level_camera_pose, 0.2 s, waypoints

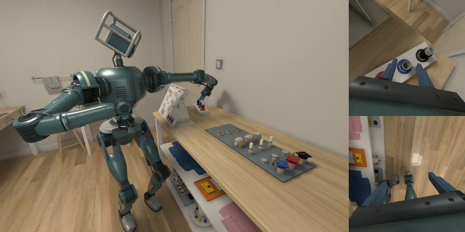R -209 376 590, 0 100 0, -73 0 -68, 110. L 239 380 1462, -45 83 35, 62 0 79, 50. Base. Camera 484, -2 34 94, 100 5 0
R448594398500600500427500432110 L560595615455583535562500579050 B500500500

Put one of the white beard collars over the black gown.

L561586613461587530566503575050
